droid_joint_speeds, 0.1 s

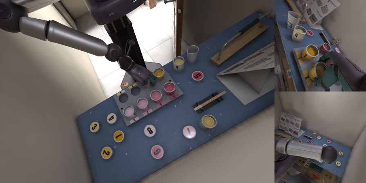R joints 73 86 39 124 10 -20 -112, 368 -30 69, 0 0 -100, 81 58 0, 52, tips 14 10 124, 24 77 126, 6 78 125, -10 43 56, -22 42 51. Torso joints 875. Base. Camera 733 -88 697, -47 -2 -88, 43 87 -25

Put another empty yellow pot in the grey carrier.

[0.00, 0.00, 0.00, 0.00, 0.00, 0.00, 0.00, 0.25, 0.005, -0.066, 0.000, 0.000, 0.078, 0.000, 0.000, 0.074, 0.000, 0.001, -0.001, 0.020, 0.001, -0.020, 0.021, 0.000, 0.000, 0.000, 0.00]
